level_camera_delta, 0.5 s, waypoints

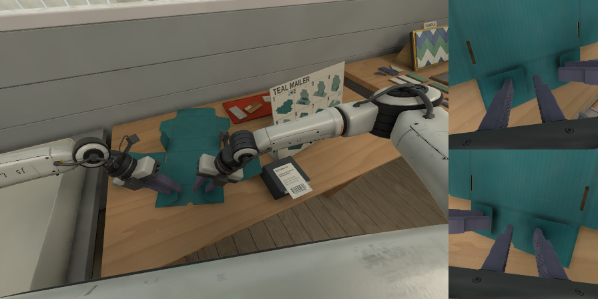R -80 501 220, -48 87 -2, 87 48 4, 35. L -182 503 216, 48 88 2, 88 -48 3, 36. Base. Head -8 52. Camera 1335, 0 79 62, 100 0 0

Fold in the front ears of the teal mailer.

R524472501500500484501 L478471499499500516501 B500500500
